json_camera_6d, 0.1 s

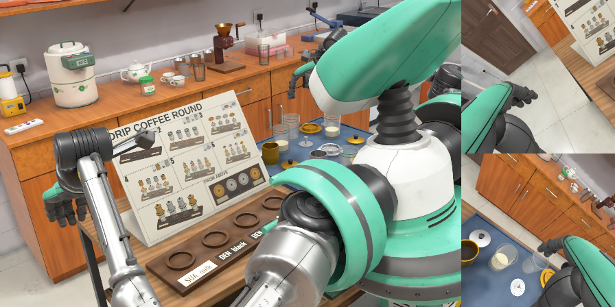R 232 -170 1455, 7 90 44, -62 -30 73, 96, tips 15 -12 123, 23 106 124, 6 106 125, -10 40 69, -21 39 64. L -237 131 789, 7 90 44, 62 30 -72, 96, tips 15 12 123, 21 -106 124, 4 -106 125, -13 -107 122, -28 -104 102. Base. Camera 685, -7 -90 -43
{"right": {"position": [0.232, -0.170, 1.455], "rotation": [-0.783, 0.321, -0.532, -0.617, -0.303, 0.726], "gripper": 0.096, "thumb": [0.015, -0.012, 0.123], "index": [0.023, 0.106, 0.124], "middle": [0.006, 0.106, 0.125], "ring": [-0.010, 0.040, 0.069], "little": [-0.021, 0.039, 0.064]}, "left": {"position": [-0.237, 0.131, 0.789], "rotation": [0.778, -0.323, 0.539, 0.624, 0.302, -0.721], "gripper": 0.096, "thumb": [0.015, 0.012, 0.123], "index": [0.021, -0.106, 0.124], "middle": [0.004, -0.106, 0.125], "ring": [-0.013, -0.107, 0.122], "little": [-0.028, -0.104, 0.102]}, "base": [0.000, 0.000, 0.000]}

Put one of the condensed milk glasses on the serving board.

{"right": {"position": [0.231, -0.171, 1.455], "rotation": [-0.783, 0.321, -0.533, -0.618, -0.303, 0.726], "gripper": 0.096, "thumb": [0.015, -0.010, 0.124], "index": [0.023, 0.100, 0.125], "middle": [0.006, 0.103, 0.125], "ring": [-0.010, 0.040, 0.066], "little": [-0.022, 0.039, 0.061]}, "left": {"position": [-0.237, 0.131, 0.788], "rotation": [0.778, -0.323, 0.539, 0.624, 0.302, -0.721], "gripper": 0.096, "thumb": [0.015, 0.012, 0.123], "index": [0.021, -0.106, 0.124], "middle": [0.004, -0.106, 0.125], "ring": [-0.013, -0.107, 0.122], "little": [-0.028, -0.104, 0.102]}, "base": [0.000, 0.000, 0.000]}
